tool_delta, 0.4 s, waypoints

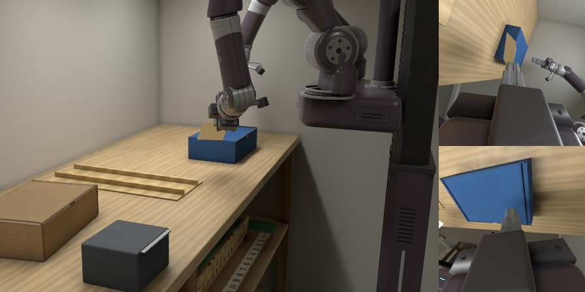R 58 298 1842, -10 95 -29, 33 31 89, 0. L 5 271 1405, -20 46 87, -5 -89 46, 0. Base. Camera 447, 0 23 97, 100 -2 0

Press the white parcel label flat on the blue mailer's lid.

R500501500 L477546582503482508499 B500500500
